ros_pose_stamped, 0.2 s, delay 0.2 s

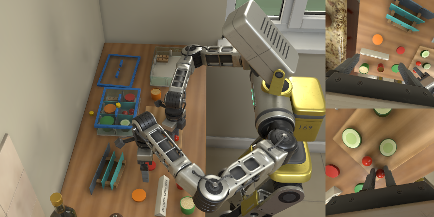R 392 -22 36, 0 0 -100, -45 -89 0, 24. L 469 223 173, 0 0 -100, 0 -100 0, 110. Base. Camera 337 1045 1305, 6 -69 -72, -100 -7 -2
right_pose: {position: {x: 0.3916, y: -0.0222, z: 0.0357}, orientation: {x: 0.973, y: -0.230, z: -0.002, w: 0.001}}
right_gripper: {position: 0.0241}
left_pose: {position: {x: 0.4693, y: 0.2228, z: 0.1726}, orientation: {x: -1.000, y: 0.000, z: 0.000, w: 0.000}}
left_gripper: {position: 0.1100}
base: {forward: 0.0000, left: 0.0000, turn_left: 0.000}

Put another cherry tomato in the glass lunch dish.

right_pose: {position: {x: 0.3921, y: -0.0678, z: 0.0716}, orientation: {x: 0.973, y: -0.230, z: -0.001, w: 0.001}}
right_gripper: {position: 0.0224}
left_pose: {position: {x: 0.4692, y: 0.2228, z: 0.1727}, orientation: {x: -1.000, y: 0.000, z: 0.000, w: 0.000}}
base: {forward: -0.0002, left: 0.0000, turn_left: 0.000}
